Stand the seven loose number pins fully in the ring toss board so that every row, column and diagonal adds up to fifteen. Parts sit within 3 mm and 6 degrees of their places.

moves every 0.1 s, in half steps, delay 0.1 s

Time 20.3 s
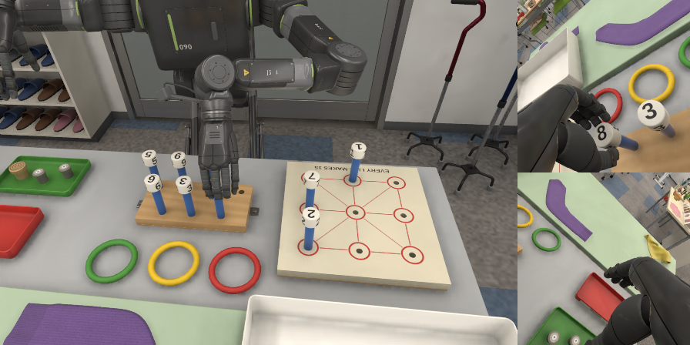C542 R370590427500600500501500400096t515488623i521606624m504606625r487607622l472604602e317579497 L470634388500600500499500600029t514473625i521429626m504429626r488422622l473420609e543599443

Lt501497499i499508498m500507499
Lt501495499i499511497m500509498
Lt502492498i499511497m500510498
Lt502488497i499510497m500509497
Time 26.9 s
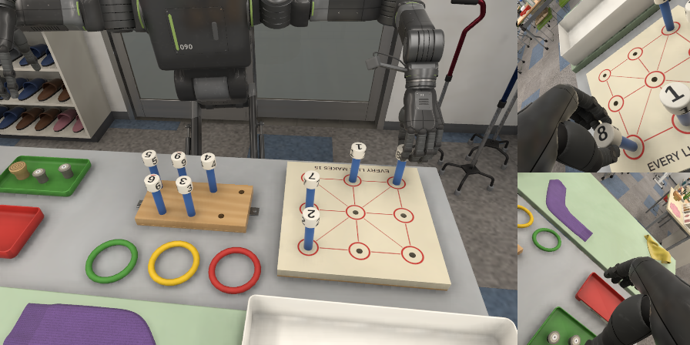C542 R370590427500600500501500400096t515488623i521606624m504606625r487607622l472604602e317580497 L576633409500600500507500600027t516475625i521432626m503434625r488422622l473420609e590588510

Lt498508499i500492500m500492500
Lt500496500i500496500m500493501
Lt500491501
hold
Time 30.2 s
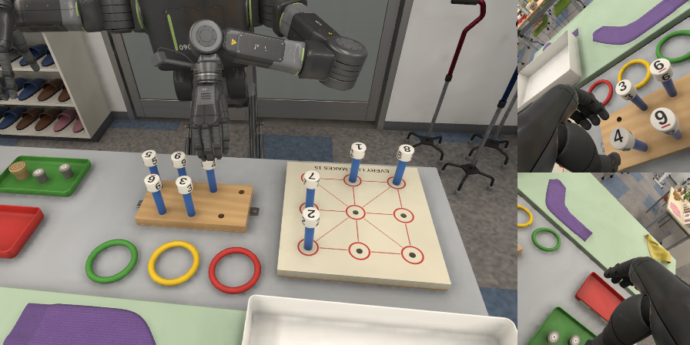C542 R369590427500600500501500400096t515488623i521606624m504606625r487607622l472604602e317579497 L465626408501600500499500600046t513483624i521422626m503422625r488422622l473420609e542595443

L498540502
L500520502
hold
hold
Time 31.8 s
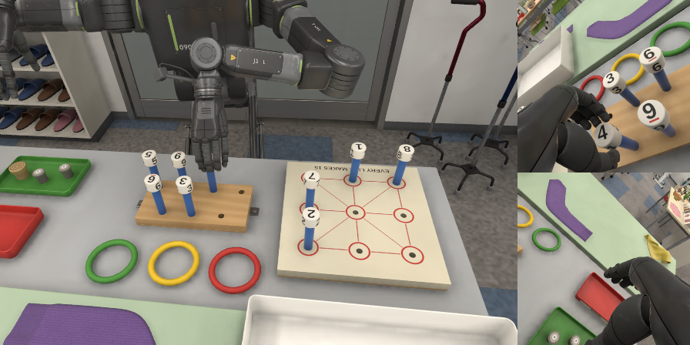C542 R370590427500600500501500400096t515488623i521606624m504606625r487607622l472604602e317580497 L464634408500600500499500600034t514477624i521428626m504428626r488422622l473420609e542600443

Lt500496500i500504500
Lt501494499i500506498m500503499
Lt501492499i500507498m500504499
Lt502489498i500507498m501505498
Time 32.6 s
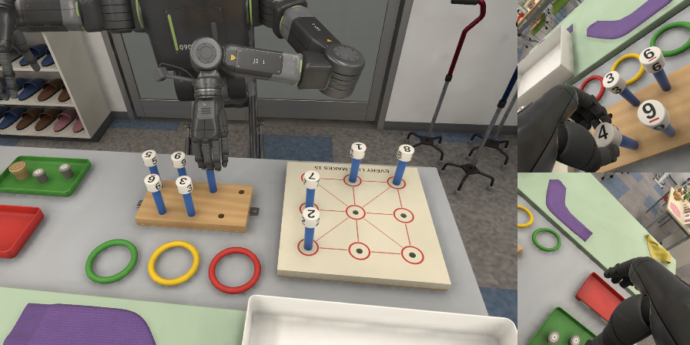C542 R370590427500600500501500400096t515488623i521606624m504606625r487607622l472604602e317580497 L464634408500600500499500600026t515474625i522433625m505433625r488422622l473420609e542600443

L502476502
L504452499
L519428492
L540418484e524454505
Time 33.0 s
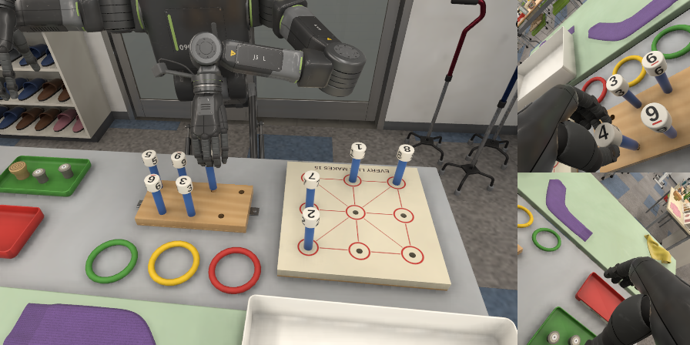C542 R370590427500600500501500400096t515488623i521606624m504606625r487607622l472604602e317580497 L464630408500600500499500600026t516474625i522433625m505433624r488422622l473420609e541598443

L566424472e547456519
L583436465
L594442459
L595444456
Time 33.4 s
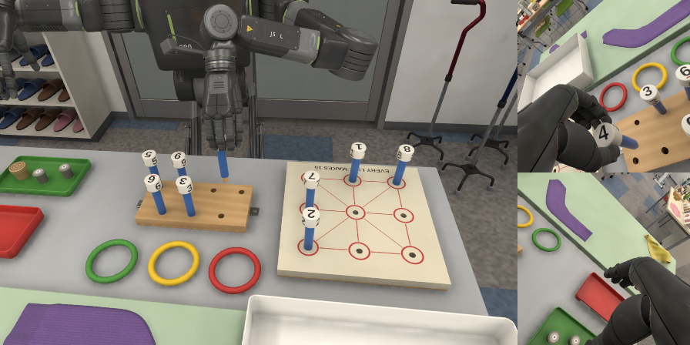C542 R370590427500600500501500400096t515488623i521606624m504606625r487607622l472604602e317579497 L478614402500600500499500600026t516474625i522433625m505433624r488422622l473420609e552590448

L595446456
L595446456
L594444459
L596446458e532478526
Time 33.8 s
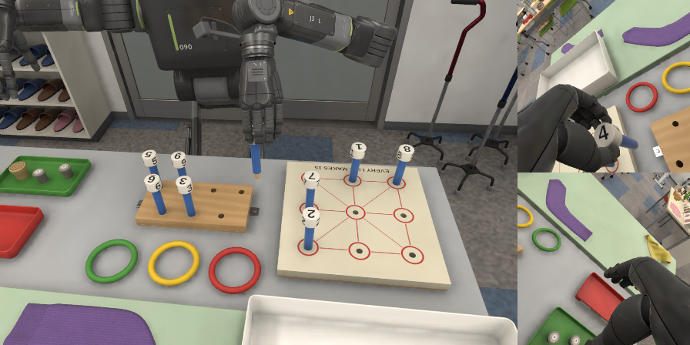C542 R370590427500600500501500400096t515488623i521606624m504606625r487607622l472604602e317579497 L496603393500600500499500600026t516474625i522433625m505433624r488422622l473420609e561586454

L599458456e530482527
L603472453498498500500e525490523
L605488452e523498522
L605504452e520504520
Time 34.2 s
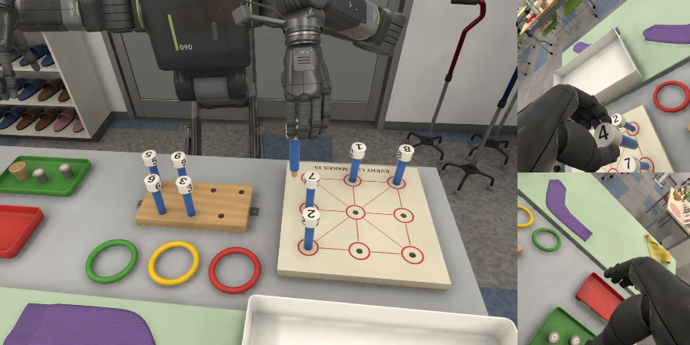C542 R370590427500600500501500400096t515488623i521606624m504606625r487607622l472604602e317579497 L514596384500600500499500600026t516474625i522433625m505433624r488422622l473420609e565584458

L603522455
L597538456
L594548459
L595552456
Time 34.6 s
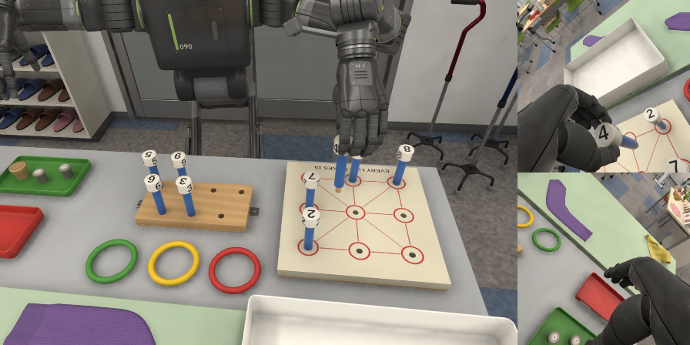C542 R370590427500600500501500400096t515488623i521606624m504606625r487607622l472604602e317579497 L534600375500600500499500600026t516474625i522433625m505433624r488422622l473420609e569586461

L594552459
L592552459
L591550457
L586548460
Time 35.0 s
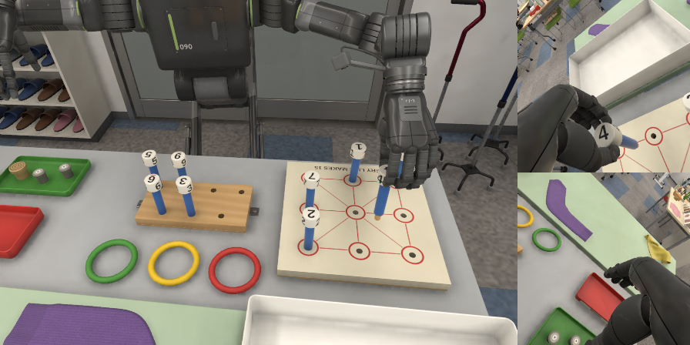C542 R370590427500600500501500400096t515488623i521606624m504606625r487607622l472604602e317579497 L553611366500600500499500600026t516474625i522433625m505433624r488422622l473420609e569590462

L573548467
L554548475
L534542485
L515534493
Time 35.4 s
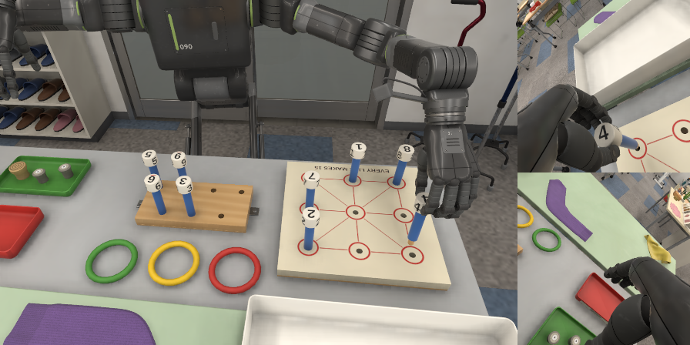C542 R370590427500600500501500400096t515488623i521606624m504606625r487607622l472604602e317579497 L568621359500600500499500600026t516474625i522433625m505433624r488422622l473420609e566592458

L504518499
hold
hold
hold
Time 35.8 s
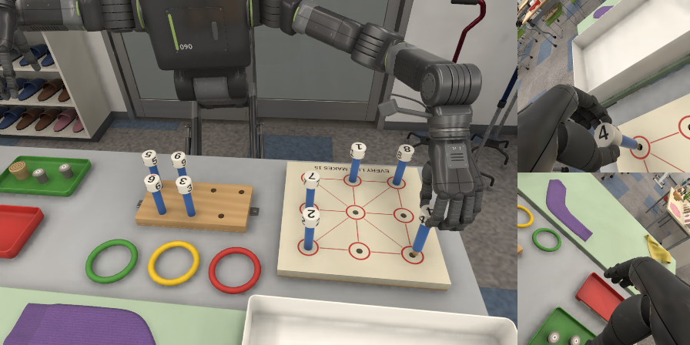C542 R370590427500600500501500400096t515488623i521606624m504606625r487607622l472604602e317579497 L570626358500600500499500600026t516474625i522433625m505433624r488422622l473420609e565594458

hold
hold
L498496502
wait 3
L498498502
L497500505
L497502507
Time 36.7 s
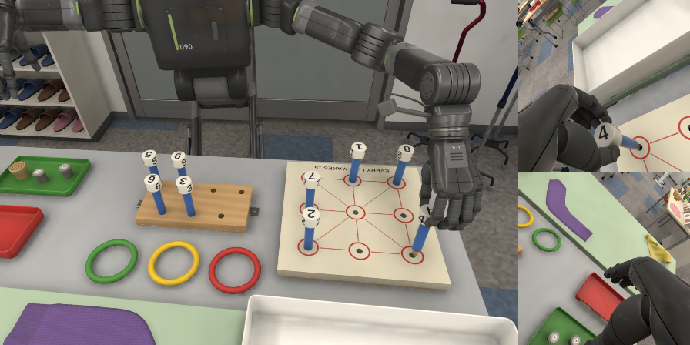C542 R370590427500600500501500400096t515488623i521606624m504606625r487607622l472604602e317579497 L570626358500600500498500600026t516474625i522433625m505433624r488422622l473420609e565594458

L499504506
L499504504e504498501
L498506502e502496500
L498506502
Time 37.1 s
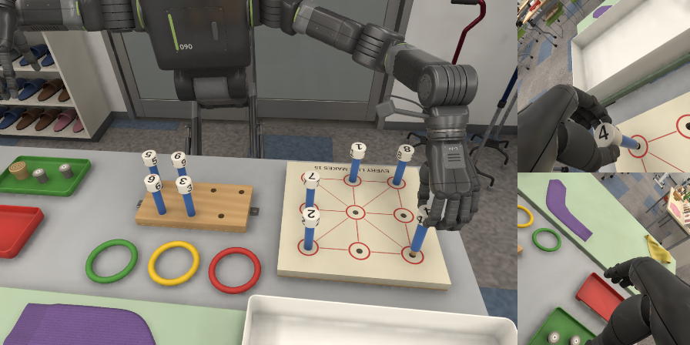C542 R370590427500600500501500400096t515488623i521606624m504606625r487607622l472604602e317579497 L570628358500600500498500600026t516474625i522433625m505433624r488422622l473420609e566594459

L498506502
L500510502
L500510502
L500510500
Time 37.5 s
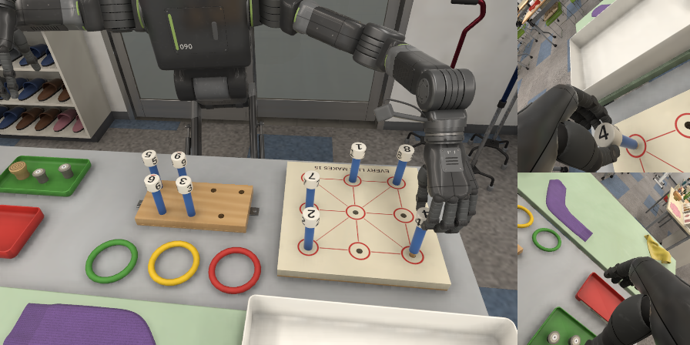C542 R370590427500600500501500400096t515488623i521606624m504606625r487607622l472604602e317579497 L570630358500600500498500600026t516474625i522433625m505433624r488422622l473420609e566595459

L500508500
L502508500
L502508500
L500506500
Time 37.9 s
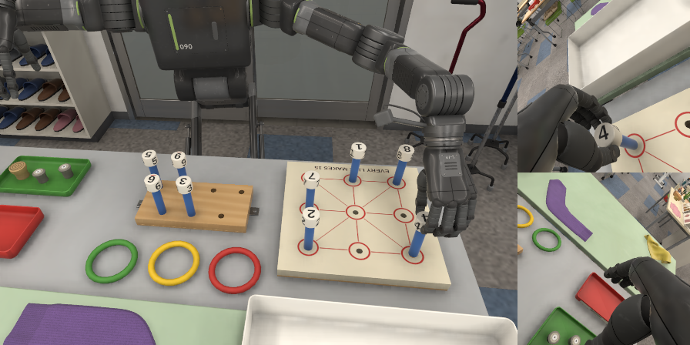C542 R370590427500600500501500400096t515488623i521606624m504606625r487607622l472604602e317579497 L570632358500600500498500600026t516474625i522433625m505433624r488422622l473420609e566596459

hold
hold
Lt499506500i500494500m500494500
Lt497518499i500493500m500493499
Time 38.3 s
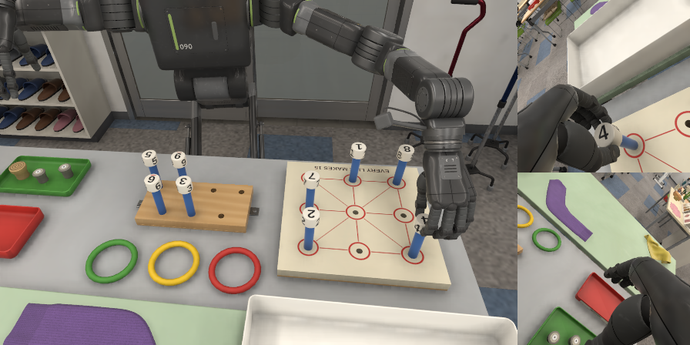C542 R370590427500600500501500400096t515488623i521606624m504606625r487607622l472604602e317579497 L570633358500600500498500600026t516474625i522433625m505433624r488422622l473420609e566596459

Lt497519498i499493499m501494498
Lt498513498i500492500m500492500
Lt500499499m500494501
Lt501493500i500497500m499496502
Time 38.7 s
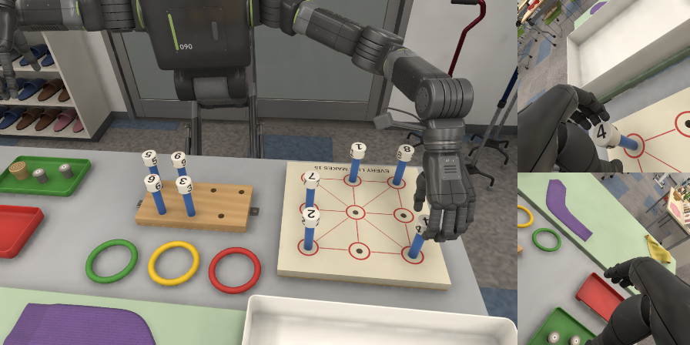C542 R370590427500600500501500400096t515488623i521606624m504606625r487607622l472604602e317579497 L570633358500600500498500600053t513492624i521423625m505424623r488422622l473420609e566596459

Lt501492501
Lm499501501
hold
Li500500501
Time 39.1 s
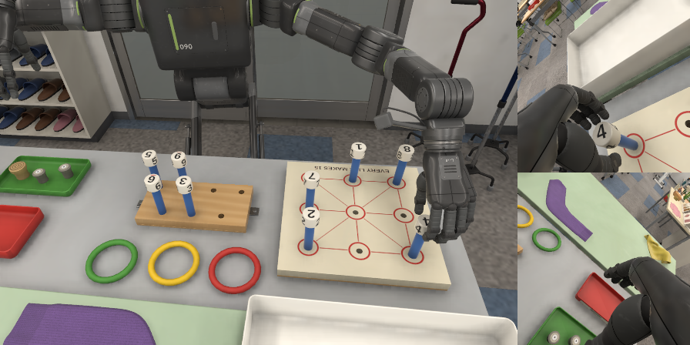C542 R370590427500600500501500400096t515488623i521606624m504606625r487607622l472604602e317579497 L570633358500600500498500600046t514484624i521422625m504422625r488422622l473420609e566596459

Lt500499500
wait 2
L498472502
L493446504
L462438512
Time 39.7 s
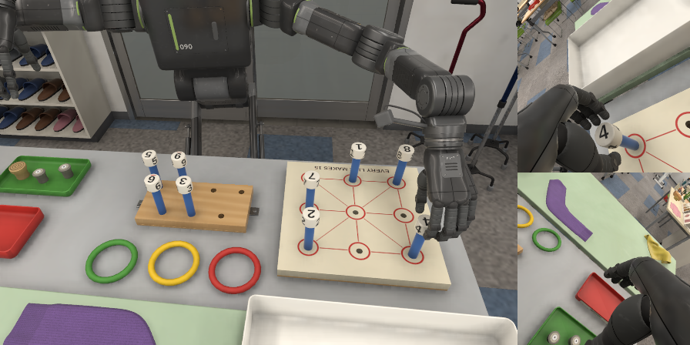C542 R370590427500600500501500400096t515488623i521606624m504606625r487607622l472604602e317579497 L570630358500600500498500600046t514483624i521422626m504422625r488422622l473420609e566595459

L429452521
L404474528
L390490532e510504510
L386498533e505504503
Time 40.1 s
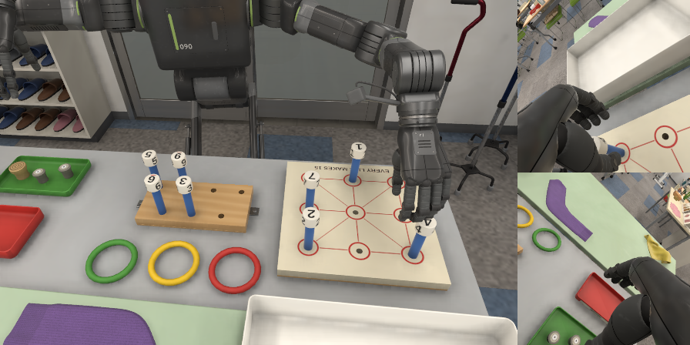C542 R370590427500600500501500400096t515488623i521606624m504606625r487607622l472604602e317579497 L552622363500600499498501600046t514483624i521422626m504422625r488422622l473420609e568594461

L384498534e497504495
L384498534e490504490
L382498534
L384498534
